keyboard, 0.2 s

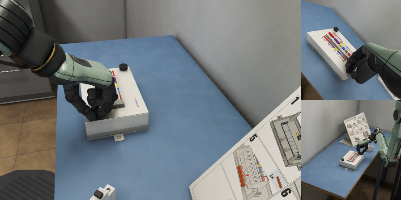R -123 371 438, 0 100 1, 84 -1 54, 2, tips 1 47 143, 32 67 150, 7 70 150, -13 52 68. Base. Camera 451, 2 61 79, 100 -3 0

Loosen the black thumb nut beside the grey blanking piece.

> q10 x2 thumb 3 0 0 index -1 -2 -1 middle 0 -3 -1
